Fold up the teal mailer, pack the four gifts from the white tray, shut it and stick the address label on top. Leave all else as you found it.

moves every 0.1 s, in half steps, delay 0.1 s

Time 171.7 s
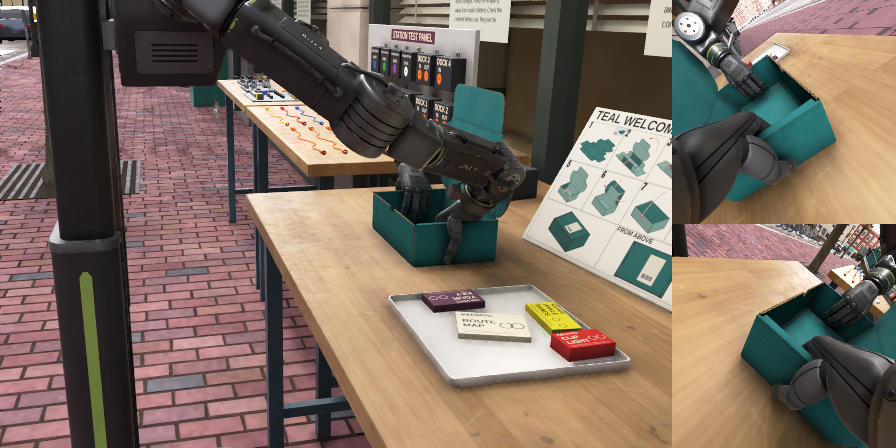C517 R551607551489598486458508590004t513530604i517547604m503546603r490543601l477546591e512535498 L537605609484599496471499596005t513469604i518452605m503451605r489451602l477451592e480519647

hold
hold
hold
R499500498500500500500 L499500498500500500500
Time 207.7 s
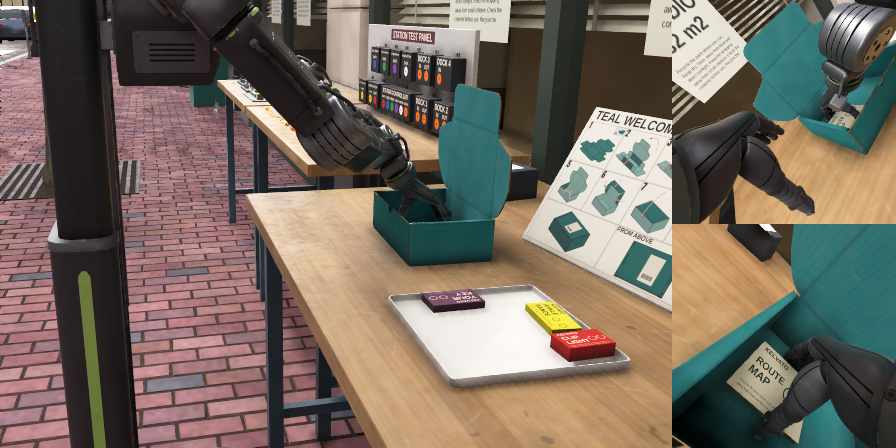C517 R545607595500600500597500526080t512490603i518588605m503591605r490589602l476588586e500546518 L516573630526597495405526517081t513510603i518412605m503410605r489410602l476412586e432501679

R499468498
R499438498m500499500
R498412496
R498388496
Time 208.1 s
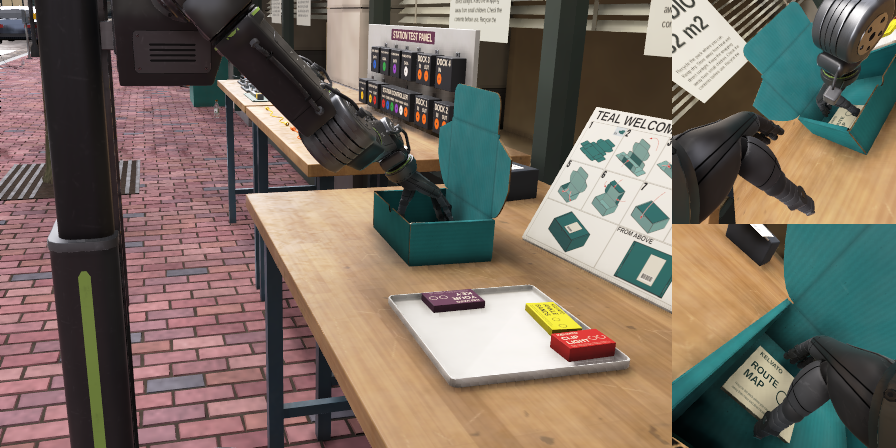C517 R545602595500600500597500526080t512490603i518588605m503590606r490589602l476588586e501545517 L516573630526597495405526517081t513510603i518412605m503410605r489410602l476412586e432501679

R499378492500502500500t500508502i500497501m500497500r500497500l501499501e542462481
R502388479500506500500t500514502i500492501m500492500r500492500l501494503e565432473
R509410456500512500500t500515501i500488500m500489500r500488500l501492504e588396458
R515444421500522500500t500505500m500489500r500488500l500491504e591378439
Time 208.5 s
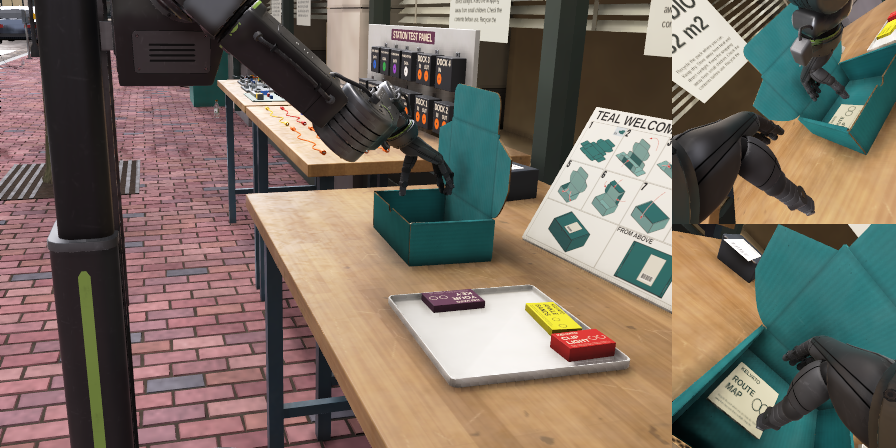C517 R545584594501600500597499524071t513499605i518582607m503584606r490584602l477583588e507540513 L516573630526597495405526517081t513510603i518412605m503410605r489410602l476412586e432501679

R522470389498532501500t500503500m500494500r500495500l500495502e580378424
R527486362499540503500t500502500m500495500r500496500l500497501e560388414
R530494348499544503500i500499500m500500499e543402410
R532496343499546503500t500507500i500496501m500499500e528412406
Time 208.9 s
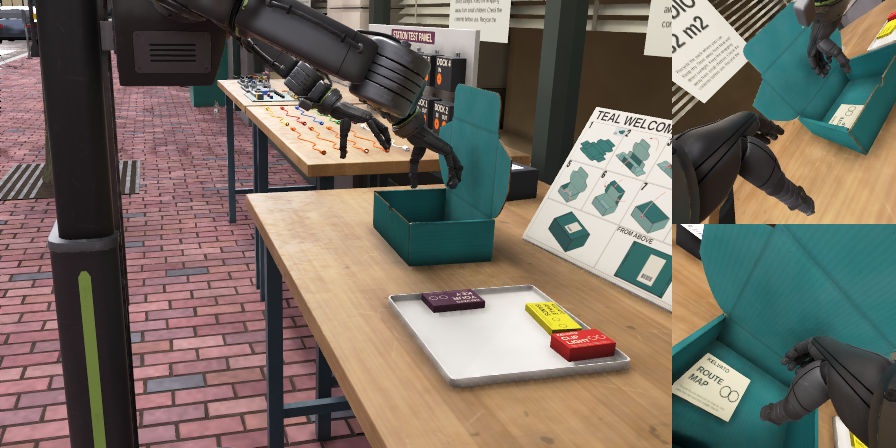C517 R549579578501600501600499509057t513505605i518575605m504575605r490575602l478574592e519523502 L516573630526597495405526517081t513510603i518412605m503410605r489410602l476412586e432501679

R531498341499546503500t500501500i500498500r500499500e515426407
R534496342498546501500t500504500i500496500m500497500e507432413
R536498343498548501500t500498500i500501500e502426418
R539500344498548501500t500498500i500501500e500426432
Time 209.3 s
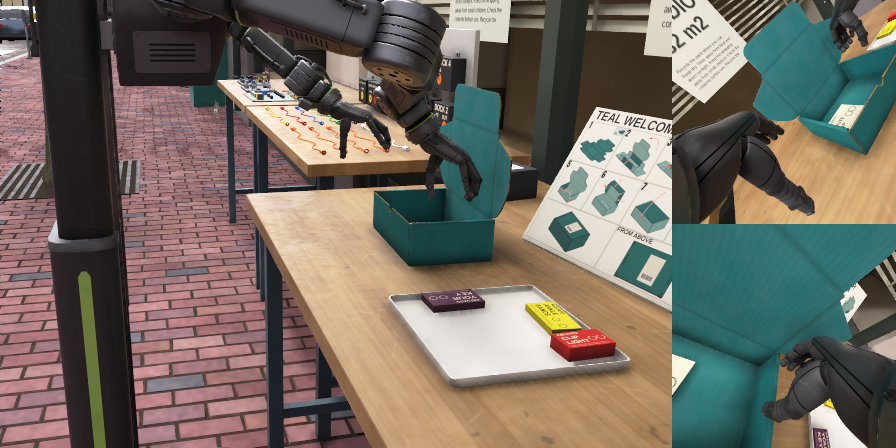C517 R553579554500600500599500485051t513509605i518571605m504574605r490574602l478573592e522510488 L516573630526597495405526517081t513510603i518412605m503410605r489410602l476412586e432501679

R543500344500550500500e498422442
R549500346500552500500l499502499e492434444
R552502349500554500500e485458443
R556502352500554500500e481478443
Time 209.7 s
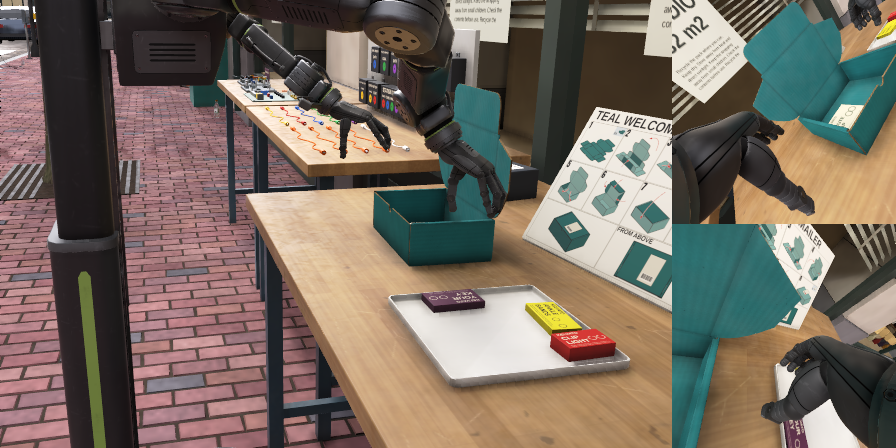C517 R560579531500600500592500460053t512507605i518573605m504573605r490574602l478573592e522499477 L516573630526597495405526517081t513510603i518412605m503410605r489410602l476412586e432501679

R558504353500554500500l499503499e477494445
R558504353498554501500e478498451
R559504354498554501500e479502459
R557504355497554499500e484504470
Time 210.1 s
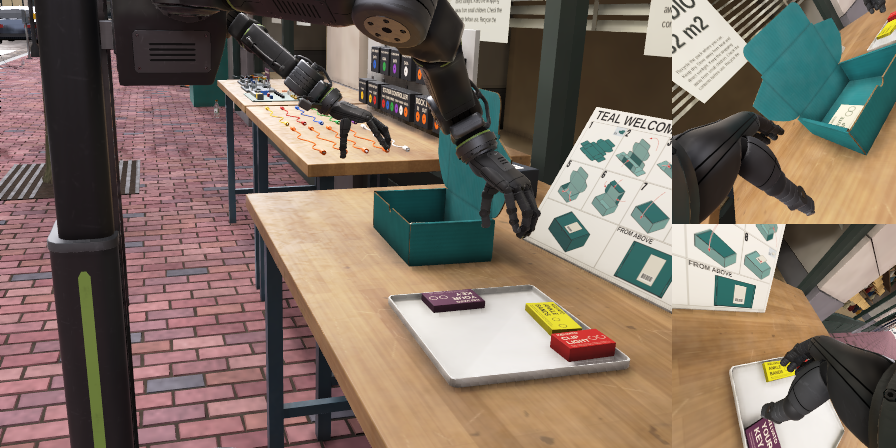C517 R569580508500600500576500435054t512506605i518573605m504573605r490574602l477573592e518496468 L516573630526597496405526517081t513510603i518412605m503410605r489410602l476412586e432501679

R557504355499552498500e487508475
R557504355499552498500e491510484
R556504358499552498500e495516494
R553504366499550498500e500516504
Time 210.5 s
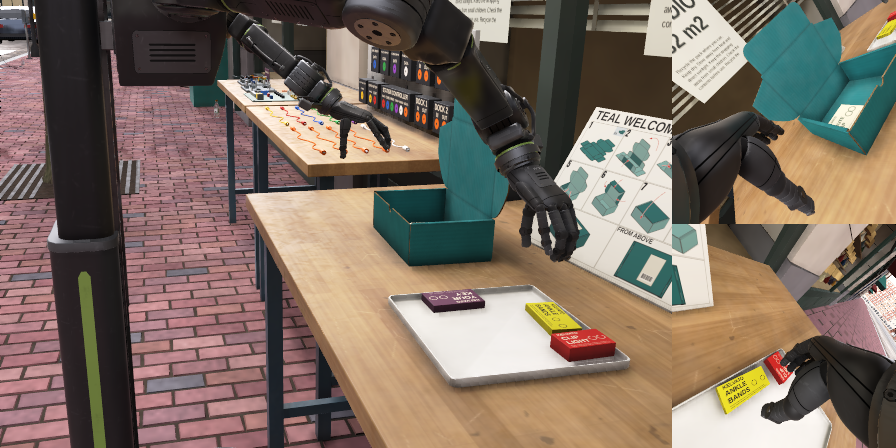C517 R578581486500600500555500416054t512506605i518573605m504573605r490574602l477573592e516497463 L516573630526597496405526517081t513510603i518412605m503410605r489410602l476412586e432501679

R546504380499544498500
R537502406500534500500
R526500431498526501500
R515498460
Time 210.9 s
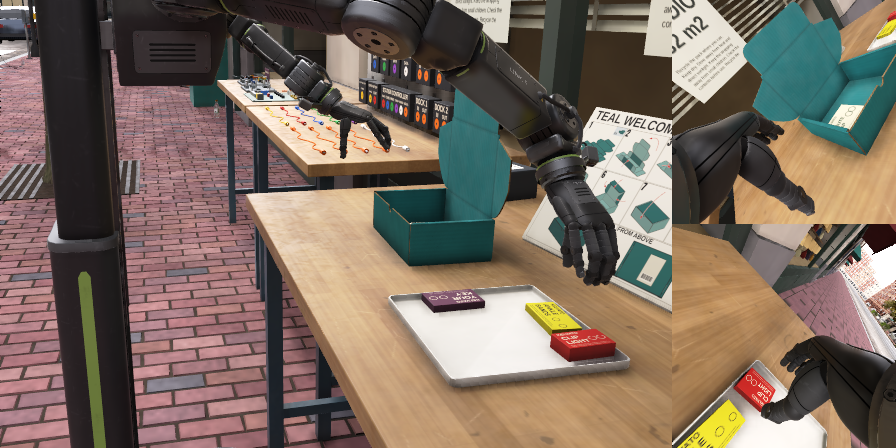C517 R586581468500600501534501406054t512506605i518573605m504573605r490574602l477573592e516500463 L516573630526597496405526517081t513510603i518412605m503410605r489410602l476412586e432501679

R506500480497508499500
R501498493
hold
hold
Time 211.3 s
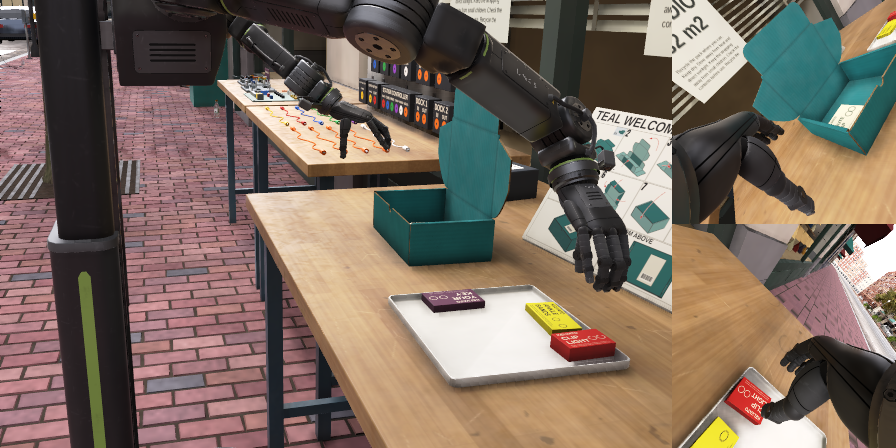C517 R587581464500600500529500404054t512506605i518573605m504573605r490574602l477573592e516501465 L516573630526597496405526517081t513510603i518412605m503410605r489410602l476412586e432501679

hold
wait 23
R497510499
R497524499
R497548497
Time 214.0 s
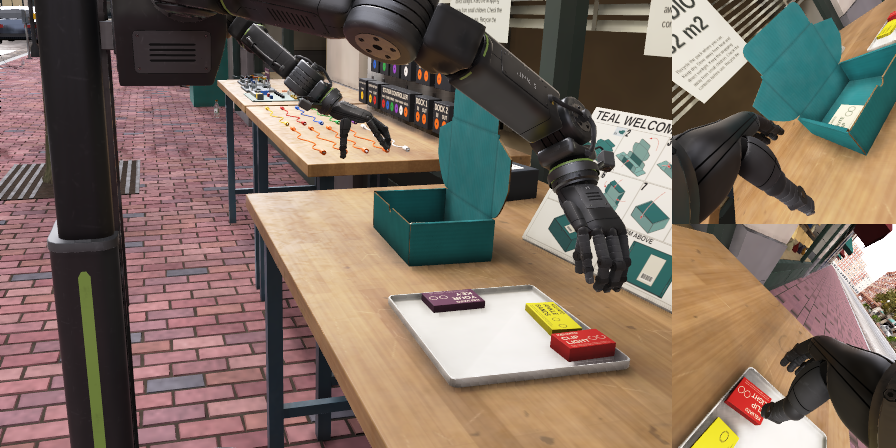C517 R587582464500600500529500404054t512506605i518573605m504573605r490574602l477573592e516501465 L516573630526597496405526517081t513510603i518412605m503410605r489410602l476412586e432501679

R495570498
R495586498
R495592498
R495584498
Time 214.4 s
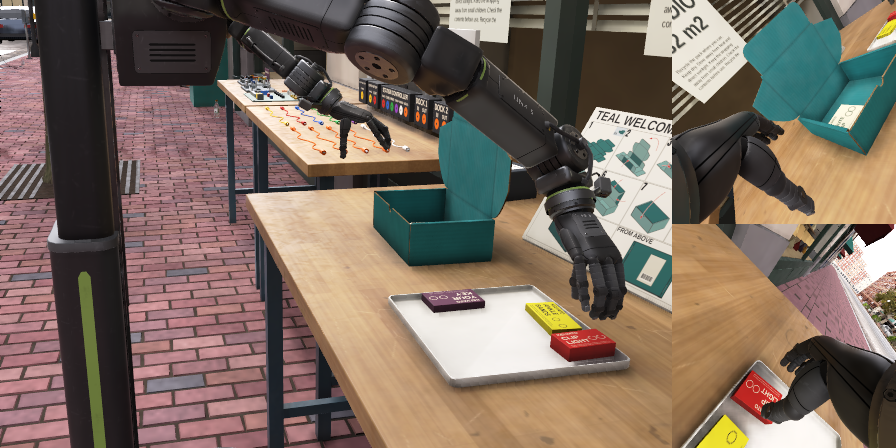C517 R587593464500600500529500404054t512506605i518573605m504573605r490574602l477573592e517507469 L516573630526597496405526517081t513510603i518412605m503410605r489410602l476412586e432501679

R495572498
R496554500
R496540500
R496524500
